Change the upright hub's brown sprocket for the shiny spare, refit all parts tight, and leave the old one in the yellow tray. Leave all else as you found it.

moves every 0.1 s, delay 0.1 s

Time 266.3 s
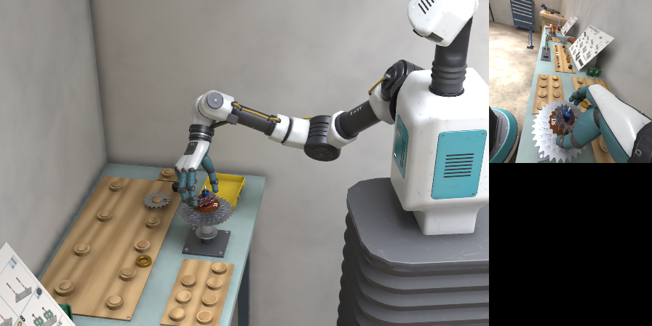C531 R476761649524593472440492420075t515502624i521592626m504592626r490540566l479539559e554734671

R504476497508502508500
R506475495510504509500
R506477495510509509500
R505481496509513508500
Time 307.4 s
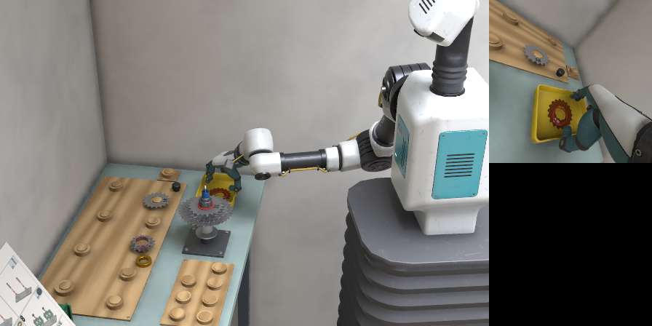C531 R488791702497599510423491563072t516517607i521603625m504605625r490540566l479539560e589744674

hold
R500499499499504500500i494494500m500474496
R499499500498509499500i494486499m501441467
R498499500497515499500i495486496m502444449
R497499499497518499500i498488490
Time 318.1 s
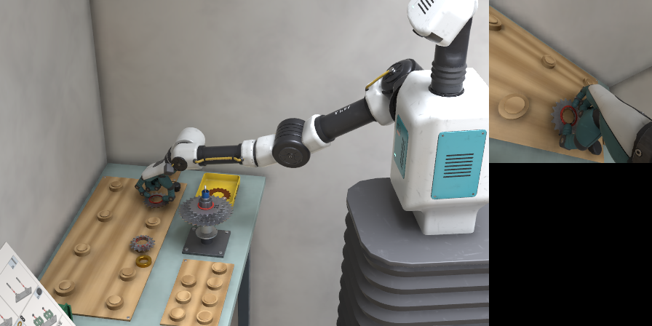C531 R440796693500600500405500533024t516519607i516573608m506545564r490541558l478541552e533726652

Rm500499505
Rt501500500m500499504
Rr500500502l500500501
hold
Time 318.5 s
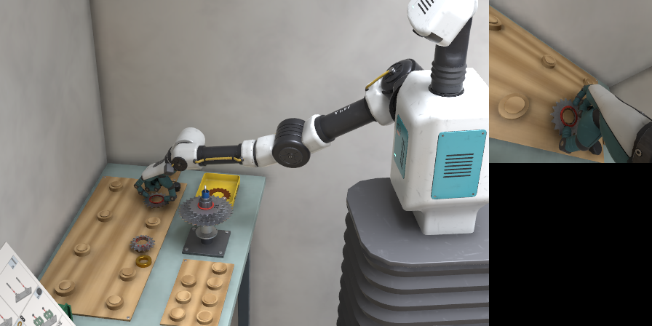C531 R440796693500600500405500533030t516516607i516578608m506544569r490541560l478541554e533726652

hold
Rr500499501l501499501
R502496499
R502490499
R502483499m500500502r500500501l500500501
R502478499m500500503r500500502l500499502
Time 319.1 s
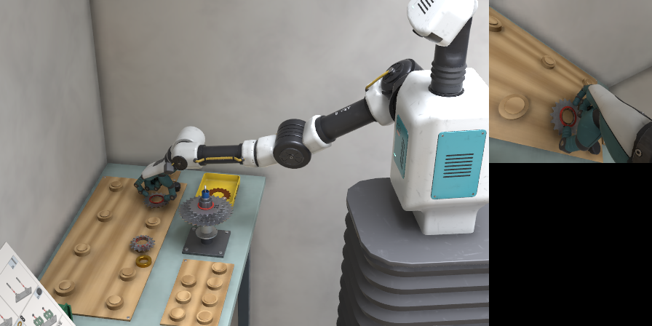C531 R440794693500600500405501533030t516516607i516578608m506544569r490540562l478540556e535728653

R502479498m500500504l501499503
R502486499m500500503r500500502
Rm500500502r500500502
Rr500500502l500500501
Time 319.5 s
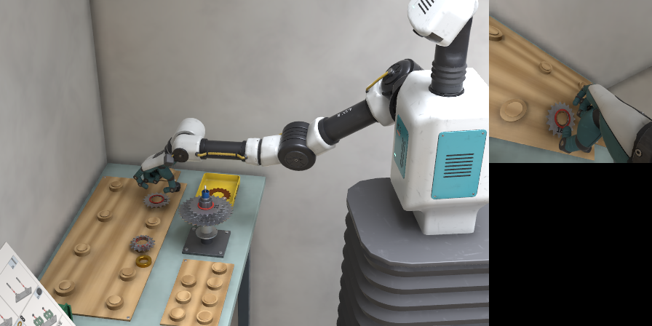C531 R441789693500600500405500533030t516516607i516578608m506543573r490540565l479539558e537729654

R501498499m500500501l500500501
hold
Rt500500501i500501502m500500501
Rt501495509i501508511m499501514
Rt501486515i503518516m499517537
Rt498477515i504524513m499541548
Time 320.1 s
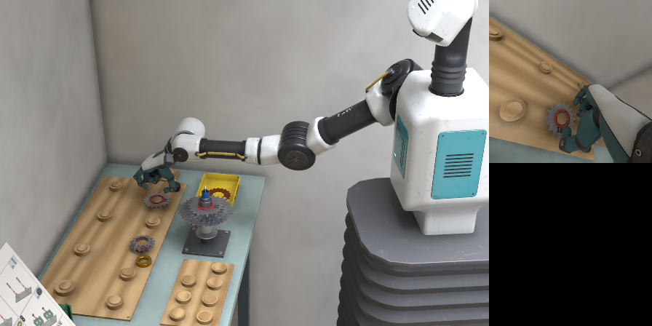C531 R441789693500600500405500533032t516515609i516580612m506543577r490540566l479539559e537729654

Rt499478508i506515506m501553535
Rt501486501i502509500m501543515
Rt500494499i504503500m501528502
Rt499497499
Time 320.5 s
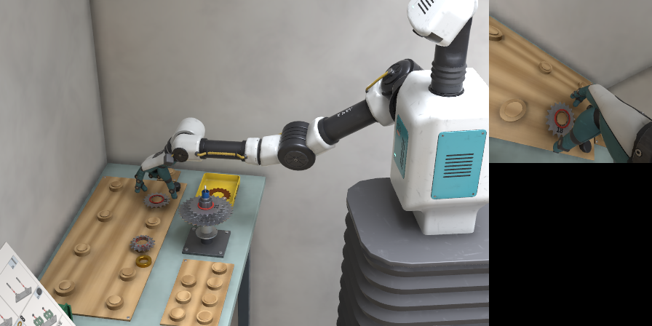C531 R440789693500600500405501533093t516490624i521603625m506593625r490540566l479539559e537729654

hold
R501498499500501501500t499508501i501495501m500496500
R501498499501503501500t500509502i500495501m500495500
R502499498502506500500t500508501i500496500
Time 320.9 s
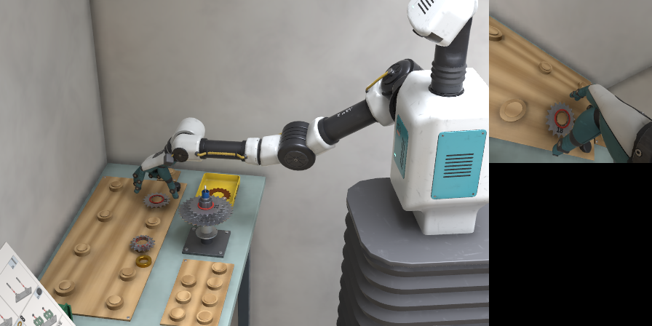C531 R440789693500600500406500533096t515489623i524603625m506605625r490540566l479539559e537729654

R502500497502510500500i500501499m500495500
R502502496502513500500i500504498
R501502496502512500500i501504498
R501500497502510500500t500503500i501507498
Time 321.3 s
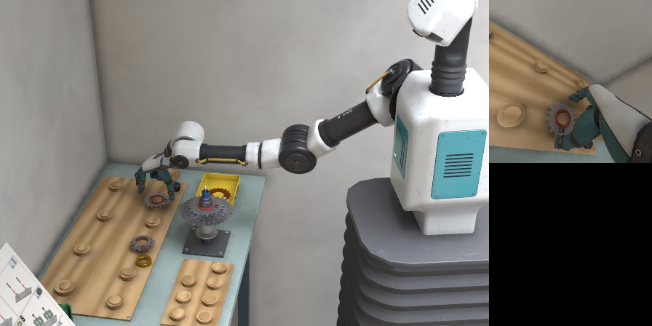C531 R441789692500600502410499543084t515497624i523595627m506598625r490540566l479539559e537731652

Rt500512501i500502499m500495500r500500498l500501499
Rt500499500i500504498m500499500r500500501l500500501
Rr500500501l500500501
R502498499r500500501
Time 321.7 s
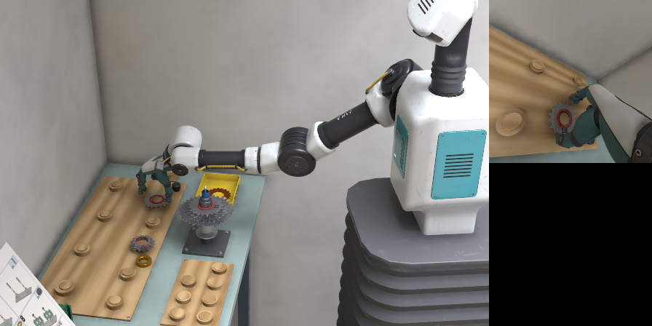C531 R440790692500600503414498551075t515504625i523595627m506594625r490540565l479539559e536731650

hold
hold
Ri501505498
R501500499t500510501i500504499m500496500r500500499l501500499
R501503499500501499500t501520501i500499500m500491500r500500497l501500497
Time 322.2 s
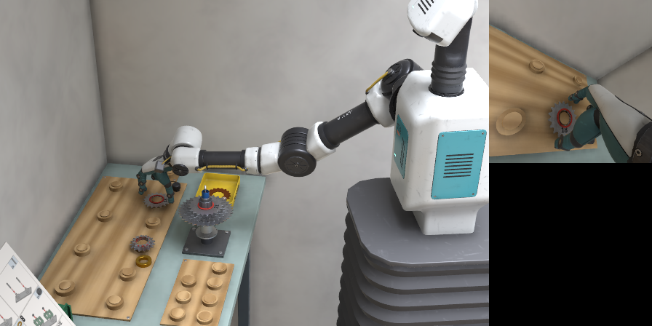C531 R441790692500600504414498551082t515499625i523596627m506595625r490540566l479539560e536731650

R501507499t501526500i500494501m500488499
R501508499t500492499i501504498m500504500r500500501l500500501
R502507499t499487499i501510497m500503500l500500502
Rt500482498i501507496m501511500
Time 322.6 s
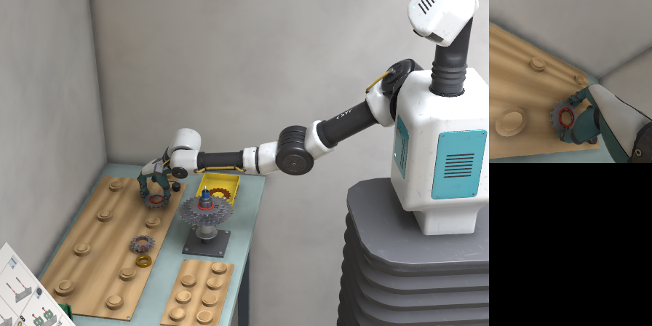C531 R440792692501600504415499552066t515510626i523592628m506590625r490540565l479539558e535730649

R501501499t500490499i500504497m500505500
Rt500495500i500500498
Rt500499500
Rt500501500
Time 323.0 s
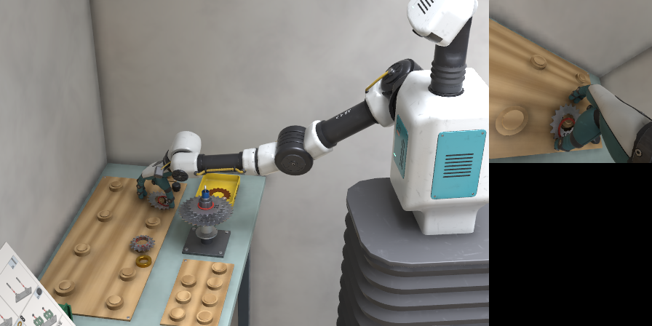C531 R441794692501600503415499552086t515496624i524597625m506597625r490540566l479539560e534729649

hold
Rt501505500i497494500m498494500
Rt501507500m498493500
hold
hold
